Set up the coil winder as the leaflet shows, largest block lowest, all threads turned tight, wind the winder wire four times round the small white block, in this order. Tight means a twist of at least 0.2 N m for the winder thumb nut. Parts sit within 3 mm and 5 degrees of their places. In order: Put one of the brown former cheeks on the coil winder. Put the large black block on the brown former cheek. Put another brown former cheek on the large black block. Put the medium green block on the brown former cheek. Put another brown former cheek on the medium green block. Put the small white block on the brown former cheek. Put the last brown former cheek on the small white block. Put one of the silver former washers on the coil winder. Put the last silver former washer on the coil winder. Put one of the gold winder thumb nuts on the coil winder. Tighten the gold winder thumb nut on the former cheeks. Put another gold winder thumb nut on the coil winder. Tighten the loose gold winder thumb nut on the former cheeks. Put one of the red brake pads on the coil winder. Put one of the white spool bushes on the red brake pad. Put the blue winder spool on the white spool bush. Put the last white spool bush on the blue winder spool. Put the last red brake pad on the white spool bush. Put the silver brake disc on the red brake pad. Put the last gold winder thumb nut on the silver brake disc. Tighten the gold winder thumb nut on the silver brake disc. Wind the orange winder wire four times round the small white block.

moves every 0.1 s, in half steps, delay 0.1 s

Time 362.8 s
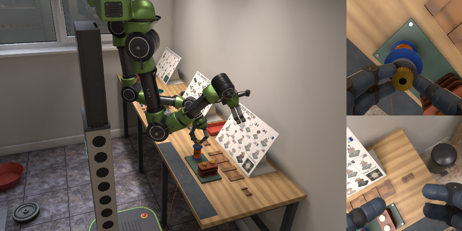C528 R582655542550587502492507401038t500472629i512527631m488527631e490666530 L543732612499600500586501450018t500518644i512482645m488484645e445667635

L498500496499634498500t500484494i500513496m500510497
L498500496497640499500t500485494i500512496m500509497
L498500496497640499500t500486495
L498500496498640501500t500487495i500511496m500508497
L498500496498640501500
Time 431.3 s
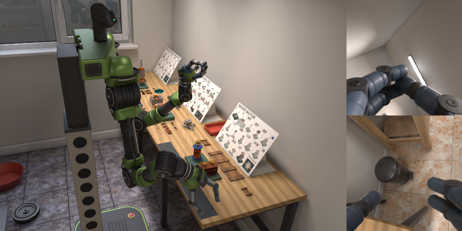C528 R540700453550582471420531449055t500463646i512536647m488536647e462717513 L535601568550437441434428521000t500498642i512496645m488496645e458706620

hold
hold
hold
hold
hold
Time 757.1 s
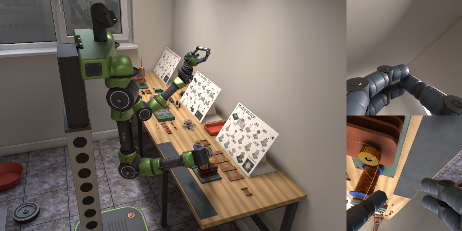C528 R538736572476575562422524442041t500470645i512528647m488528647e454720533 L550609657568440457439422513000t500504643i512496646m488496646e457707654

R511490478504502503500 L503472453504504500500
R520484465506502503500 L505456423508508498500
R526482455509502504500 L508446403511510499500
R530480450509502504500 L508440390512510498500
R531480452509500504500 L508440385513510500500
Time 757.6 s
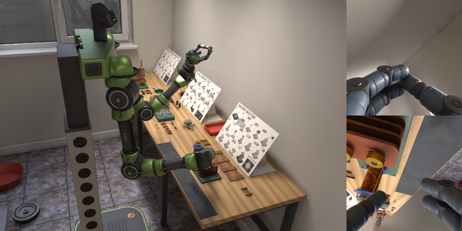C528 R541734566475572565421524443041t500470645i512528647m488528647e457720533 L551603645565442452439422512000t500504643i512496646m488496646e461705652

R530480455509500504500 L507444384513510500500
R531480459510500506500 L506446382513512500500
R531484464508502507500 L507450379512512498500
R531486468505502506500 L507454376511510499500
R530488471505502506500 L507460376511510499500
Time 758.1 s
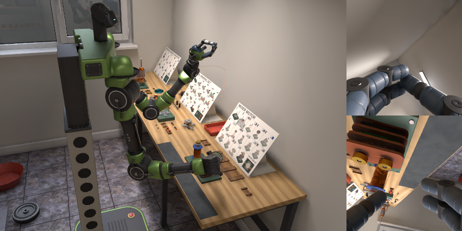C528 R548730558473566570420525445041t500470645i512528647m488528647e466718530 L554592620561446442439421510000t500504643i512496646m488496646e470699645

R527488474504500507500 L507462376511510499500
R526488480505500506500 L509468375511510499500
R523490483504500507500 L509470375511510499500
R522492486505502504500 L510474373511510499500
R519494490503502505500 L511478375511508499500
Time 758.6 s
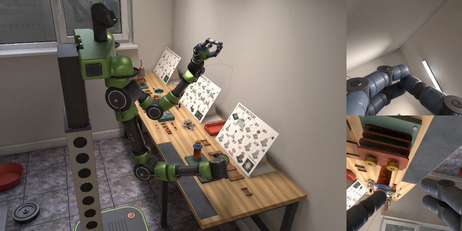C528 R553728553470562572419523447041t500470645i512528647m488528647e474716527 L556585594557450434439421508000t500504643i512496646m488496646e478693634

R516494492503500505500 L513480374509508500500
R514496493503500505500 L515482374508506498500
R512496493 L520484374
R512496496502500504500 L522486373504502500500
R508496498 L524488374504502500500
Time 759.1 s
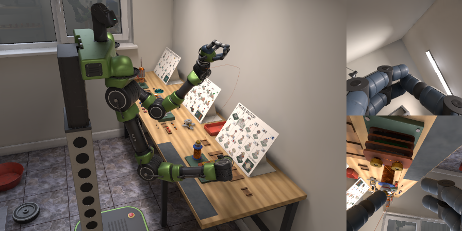C528 R557728551468560574418521447041t500470645i512528647m488528647e478715525 L560582568553453429439421506000t500504643i512496646m488496646e483686622

R505496497501500502500 L524490374504504500500
R504496498501500502500 L526490373504504500500
R504496498 L526492378
R502496499502502504500 L524492390503502501500
R500498500 L518494409503502501500
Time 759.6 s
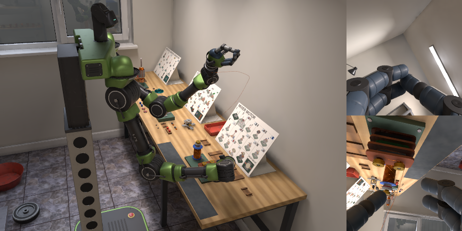C528 R559727550467558574417520448041t500470645i512528647m488528647e481714524 L566580542552455427439421506000t500504644i512496646m488496646e486676608

L509496443
hold
hold
L496498502
hold
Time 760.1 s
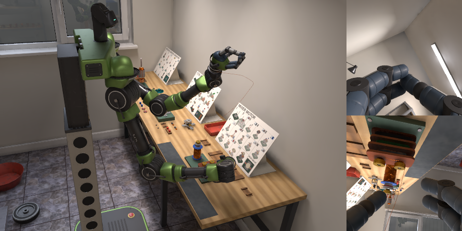C528 R559727550467558575417520448041t500470645i512528647m488528647e481714524 L568580533551456426439421505000t500504644i512496646m488496646e487670602

R498498501
hold
hold
L495498503
R497496504
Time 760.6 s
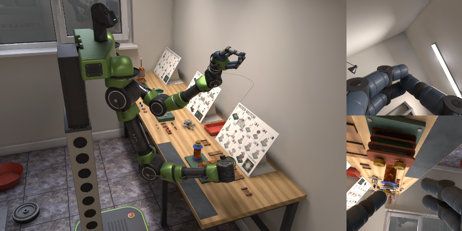C528 R559727550467558575417520448041t500470645i512528647m488528647e481714524 L568580533551456426440421505000t500504644i512496646m488496646e487670602

hold
L495498503
hold
hold
hold
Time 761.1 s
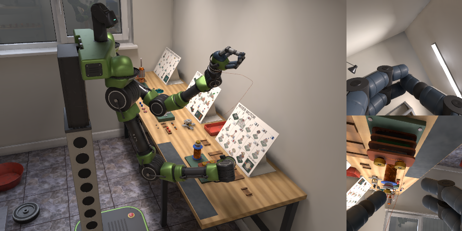C528 R559727550467558575417520448041t500470645i512528647m488528647e481714524 L568580533551456426440420505000t500504644i512496646m488496646e487670602

hold
hold
hold
hold
hold
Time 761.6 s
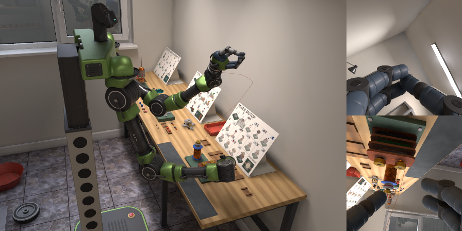C528 R559727550467558575417520448041t500470645i512528647m488528647e481714524 L568580533551456426440421505000t500504644i512496646m488496646e487670602

hold
hold
hold
hold
hold
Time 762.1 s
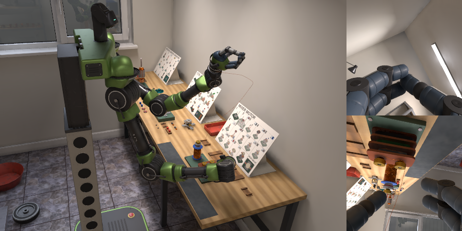C528 R559727550467558575417520448041t500470645i512528647m488528647e481714524 L568580533551456426440421505000t500504644i512496646m488496646e487670602

hold
hold
hold
hold
hold
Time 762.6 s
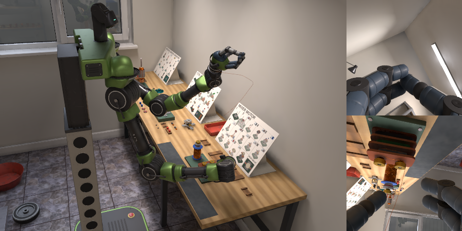C528 R559727550467558575417520448041t500470645i512528647m488528647e481714524 L568580533551456426440421505000t500504644i512496646m488496646e487670602

hold
hold
hold
hold
hold
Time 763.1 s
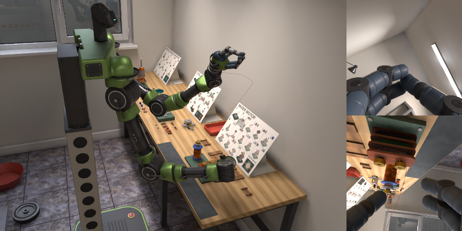C528 R559727550467558575417520448041t500470645i512528647m488528647e481714524 L568580533551456426440421505000t500504644i512496646m488496646e487670602

hold
hold
hold
hold
hold
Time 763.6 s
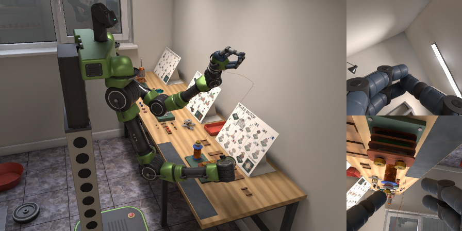C528 R559727550467558575417520448041t500470645i512528647m488528647e481714524 L568580533551456426440421505000t500504644i512496646m488496646e487670602

hold
hold
hold
hold
hold
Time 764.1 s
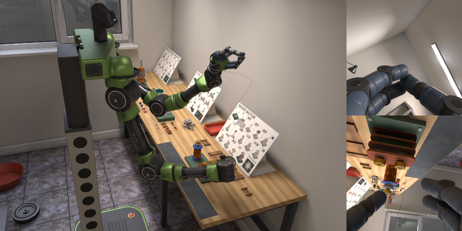C528 R559727550467558575417520448041t500470645i512528647m488528647e481714524 L568580533551456426440421505000t500504644i512496646m488496646e487670602

hold
hold
hold
hold
hold
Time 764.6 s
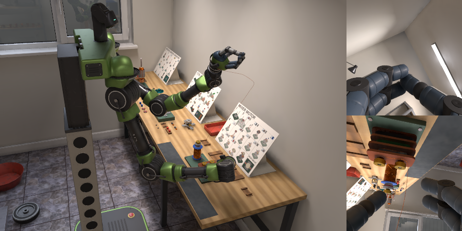C528 R559727550467558575417520448041t500470645i512528647m488528647e481714524 L568580533551456426440421505000t500504644i512496646m488496646e487670602

hold
hold
hold
hold
hold
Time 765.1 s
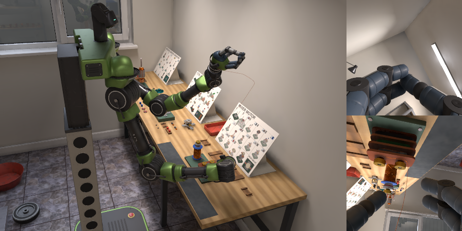C528 R559727550467558575417520448041t500470645i512528647m488528647e481714524 L568580533551456426440421505000t500504644i512496646m488496646e487670602

hold
hold
hold
hold
hold
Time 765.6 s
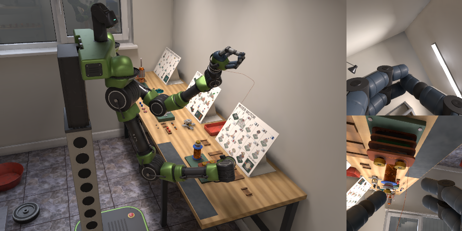C528 R559727550467558575417520448041t500470645i512528647m488528647e481714524 L568580533551456426440421505000t500504644i512496646m488496646e487670602

hold
hold
hold
hold
hold
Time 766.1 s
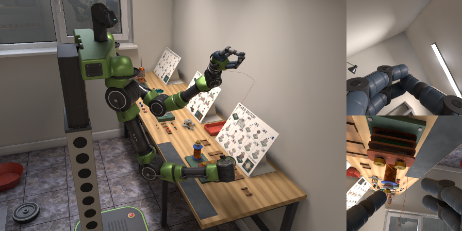C528 R559727550467558575417520448041t500470645i512528647m488528647e481714524 L568580533551456426440421505000t500504644i512496646m488496646e487670602

hold
hold
hold
hold
hold
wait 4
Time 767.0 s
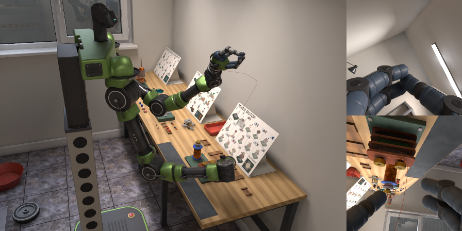C528 R559727550467558575417520448041t500470645i512528647m488528647e481714524 L568580533551456426440421505000t500504644i512496646m488496646e487670602

hold
hold
hold
hold
hold
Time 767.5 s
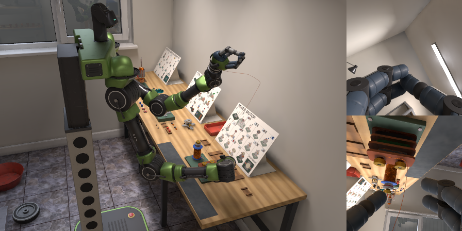C528 R559727550467558575417520448041t500470645i512528647m488528647e481714524 L568580533551456426440421505000t500504644i512496646m488496646e487670602

hold
hold
hold
hold
hold
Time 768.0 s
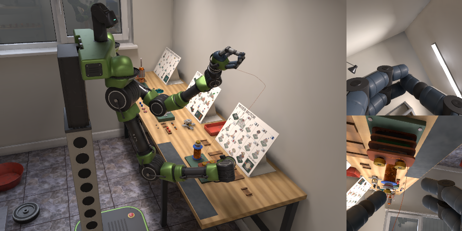C528 R559727550467558575417520448041t500470645i512528647m488528647e481714524 L568580533551456426440421505000t500504644i512496646m488496646e487670602

hold
hold
hold
hold
hold
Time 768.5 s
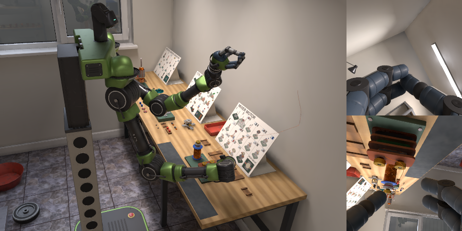C528 R559727550467558575417520448041t500470645i512528647m488528647e481714524 L568580533551456426440421505000t500504644i512496646m488496646e487670602

hold
hold
hold
hold
hold
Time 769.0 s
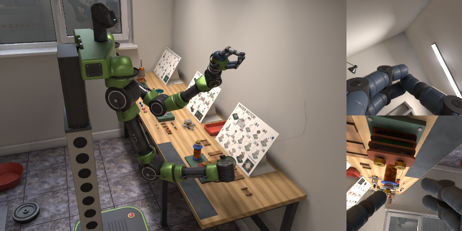C528 R559727550467558575417520448041t500470645i512528647m488528647e481714524 L568580533551456426440421505000t500504644i512496646m488496646e487670602

hold
hold
hold
hold
hold
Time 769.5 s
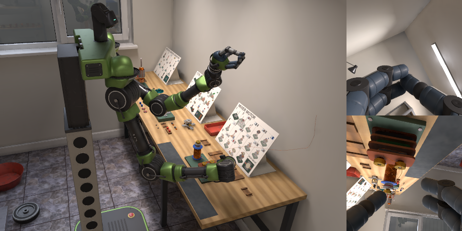C528 R559727550467558575417520448041t500470645i512528647m488528647e481714524 L568580533551456426440421505000t500504644i512496646m488496646e487670602

hold
hold
hold
hold
hold
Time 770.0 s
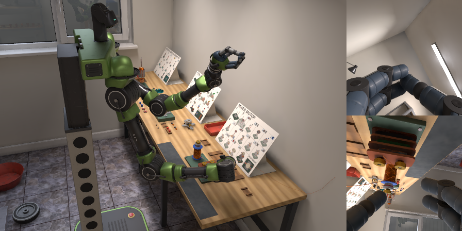C528 R559727550467558575417520448041t500470645i512528647m488528647e481714524 L568580533551456426440421505000t500504644i512496646m488496646e487670602

hold
hold
hold
hold
hold
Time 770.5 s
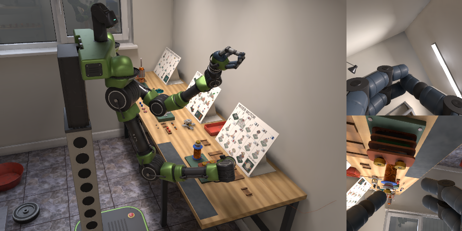C528 R559727550467558575417520448041t500470645i512528647m488528647e481714524 L568580533551456426440421505000t500504644i512496646m488496646e487670602

hold
hold
hold
hold
hold
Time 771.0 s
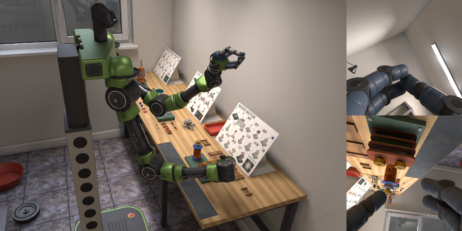C528 R559727550467558575417520448041t500470645i512528647m488528647e481714524 L568580533551456426440421505000t500504644i512496646m488496646e487670602

hold
hold
hold
hold
hold
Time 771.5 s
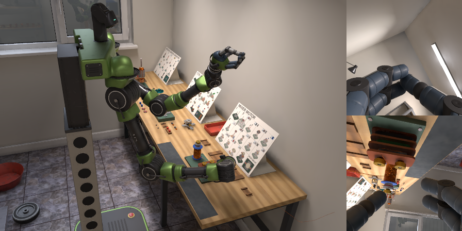C528 R559727550467558575417520448041t500470645i512528647m488528647e481714524 L568580533551456426440421505000t500504644i512496646m488496646e487670602

hold
hold
hold
hold
hold
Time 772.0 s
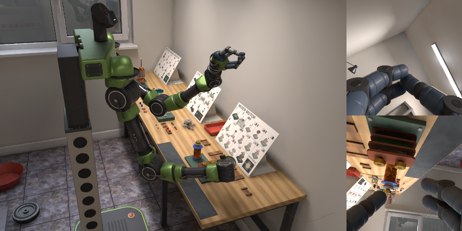C528 R559727550467558575417520448041t500470645i512528647m488528647e481714524 L568580533551456426440421505000t500504644i512496646m488496646e487670602

hold
hold
hold
hold
hold
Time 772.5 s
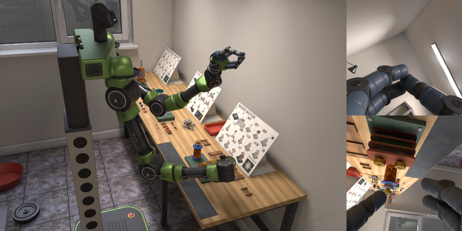C528 R559727550467558575417520448041t500470645i512528647m488528647e481714524 L568580533551456426440421505000t500504644i512496646m488496646e487670602

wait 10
R491490482499500498500 L509510500499498507500i500499500
R485482463496500497500 L526524498499494516500t500509502i500491501m500492502
R477472440495500498500 L545544495500490530500t500524503i500478502m500481502
R475468427494500497500 L557558493499488537500t500535501i500474501m500469501
R475470432494498497500 L563570494499486541500t500528500i500473500m500475500
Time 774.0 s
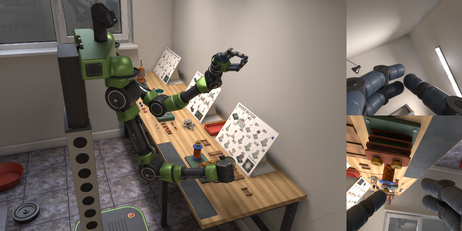C528 R557725546468559574417520448041t500470645i512528647m488528647e481714523 L572583532556460427445416504006t500512645i512489647m488490647e487671602

R479474443494498497500t500496501i500505500m500504500 L563576496500484543500i500482499m500481499
R484478461490500494500t500493501i500508500m500507500 L560582498501482545500
R490478472486504491500t500494500 L556586500499482546500
R490474464480506483500 L553590502498482544500
R487468450475508477500 L549594504498482544500
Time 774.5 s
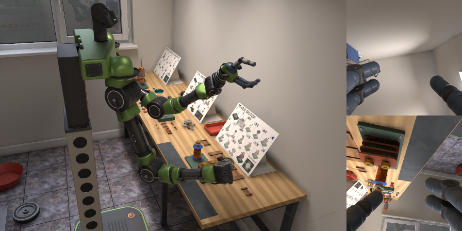C528 R554720534470564571417520447052t500465646i512534647m488534647e480713520 L586599531573479434472404500061t500540645i512462647m488463647e484674601

R484464427470510473500 L546598505500482543500t500499500
R482462414467512472500 L540602508501480545500
R480464402465512471500 L535604511502480542500
R479464396465512471500 L531604511500480543500
R479464391463512472500 L525608514502480542500
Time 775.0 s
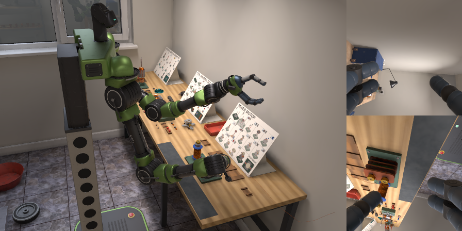C528 R552714520488581558417524449055t500464645i512535647m488535647e478714517 L596620532583503444503400499061t500539645i512462647m488462647e482677600

R480464389463512472500 L520610517502478542500
R479466387463512472500 L513612520502478542500
R479466387463512472500 L508612520502476542500
R478468385463512472500 L502612521502476542500
R478470385463512472500 L497614524503476541500
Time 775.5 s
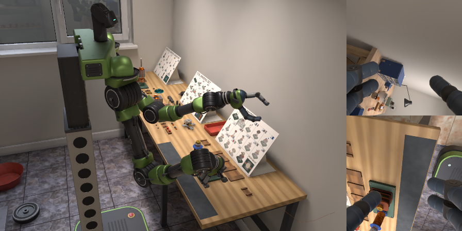C528 R549708497509593535418527450055t500464645i512535647m488535647e476713512 L601643535586528457532405500060t500539645i512462647m488462647e479680599

R477472388461512473500 L492614527503476541500
R478472389461512473500 L486614530503476541500
R479474391461514473500 L480612531503474539500
R480478393461514473500 L476612531504474538500
R480482398461514473500 L469612532504472538500
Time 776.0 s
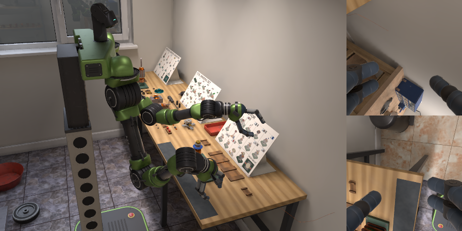C528 R545702473530595508419530449055t500464645i512535647m488535647e473713507 L600668541580553471557418506060t500539645i512462647m488462647e476683598

R481486404460512476500 L463610533505472540500
R481488417463512477500 L458606536505472540500
R485494433464512478500 L452604537506472537500
R487500455472510481500 L448602539508472537500
R491504475479506486500 L442600540508470537500
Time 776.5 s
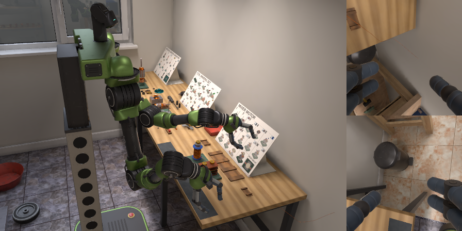C528 R542700453545587481420530449055t500464645i512535647m488535647e467714507 L593691547566574488575435516060t500539645i512462647m488462647e473685597

R493502488486504491500 L437594540508470537500
L433590540510468536500
L428588540510468536500
L426582539510468533500
L430570534509472529500
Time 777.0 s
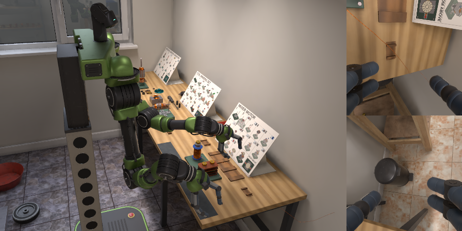C528 R542700449550582471420530448055t500464645i512535647m488535647e464716511 L580711556547588504584454530060t500539645i512462647m488462647e470688597

L438554528509478525500
L458532520507486517500
L477516512503492510500
hold
L496500502
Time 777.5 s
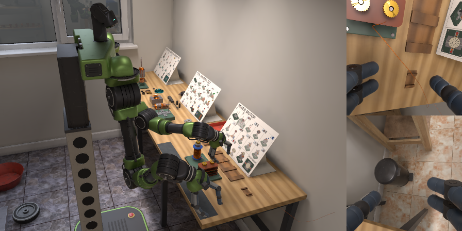C528 R542700449550582471420530448055t500464645i512535647m488535647e464716511 L569722561531594515585465540060t500539645i512462647m488462647e468689597

hold
hold
L505516504
L511536508
L517556511
L521564514
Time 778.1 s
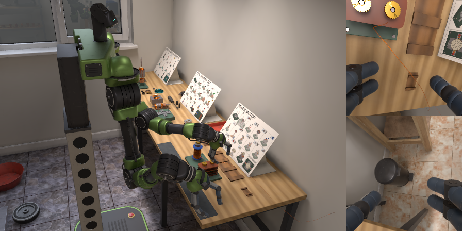C528 R542700449550582471420530448055t500464645i512535647m488535647e464716511 L570724562531594515585466541060t500539645i512462647m488462647e468689597

L521568514
L521566514
L518560513
L515550512
L509534509
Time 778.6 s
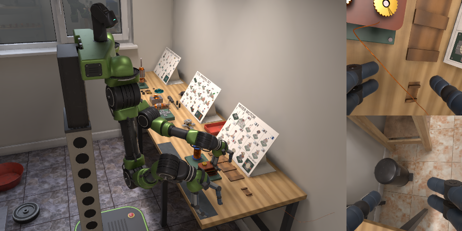C528 R542700449550582471420530448055t500464645i512535647m488535647e464716511 L575738564530594515585466541060t500539645i512462647m488462647e471687597

hold
hold
Lt500496500i500504500m500504500
Lt500495500i500505500m500505500
Lt500495500i500505500m500505500
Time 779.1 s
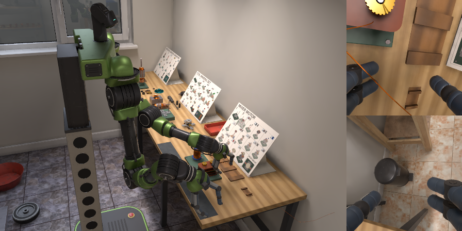C528 R542700449550582471420530448055t500464645i512535647m488535647e464716511 L576742565531594515585466541059t500539645i512462647m488462647e472686597

Lt500495500i500505500m500505500
Lt500495500i500505500m500505500
Lt500495500i500505500m500505500
Lt500495500i500506500m500505500
Lt500495500i500506500m500505500
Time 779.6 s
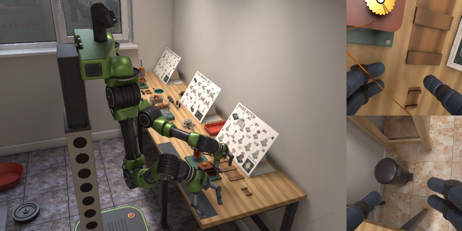C528 R542700449550582471420530448055t500464645i512535647m488535647e464716511 L576742565531594515585466541044t500531645i512470647m488470647e472686597

Lt500495500i500506500m500505500
Lt500495500i500506500m500505500
Lt500495500i500506500m500505500
Lt500495500i500506500m500505500
Lt500495500i500506500m500505500
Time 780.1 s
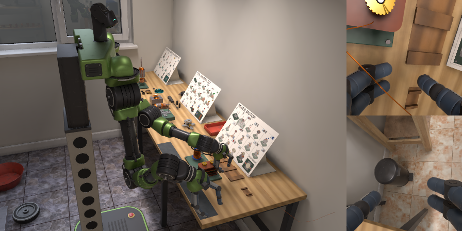C528 R542700449550582471420530448055t500464645i512535647m488535647e464716511 L576742565531594515585466541029t500524645i512478647m488477647e472686597

Lt500495500i500506500m500505500
Lt500495500i500506500m500505500
Lt500495500i500506500m500505500
Lt500495500i500506500m500505500
Lt500495500i500506500m500505500
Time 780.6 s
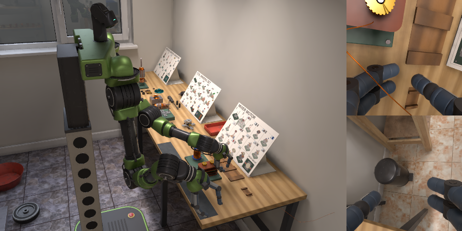C528 R542700449550582471420530448055t500464645i512535647m488535647e464716511 L576742565531594515585466541014t500516645i512486647m488484647e472686597

Lt500495500i500506500m500505500
Lt500495500i500506500m500505500
Lt500495500m500506500
Lt500495500m500506500
Lt500499500i500502499m500501500
